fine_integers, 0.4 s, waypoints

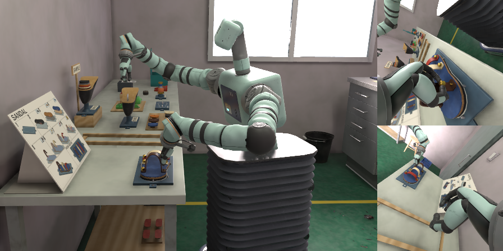R 526 -274 278, -9 4 -99, 46 89 0, 12, tips 15 22 90, 15 57 92, 5 37 62. L 456 191 52, 34 -8 -94, 22 98 0, 3, tips 15 -28 90, 15 -49 91, 6 -37 57. Base. Camera 685 1435 548, -24 -93 -27, -97 25 1
52555,-27413,27807,-7197,-29558,-304,1157,1453,2242,9003,1465,5669,9185,537,3650,6221,45596,19147,5215,3121,27750,-546,264,1468,-2775,8987,1527,-4898,9114,553,-3701,5743,0,0,0

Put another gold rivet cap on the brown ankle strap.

52496,-27388,27838,-7168,-29578,-395,1209,1456,2235,9004,1478,5691,9118,539,3655,6192,45656,19135,4212,3167,27712,-521,31,1476,-2942,8914,1523,-4721,9028,545,-3699,5813,1,-9,0
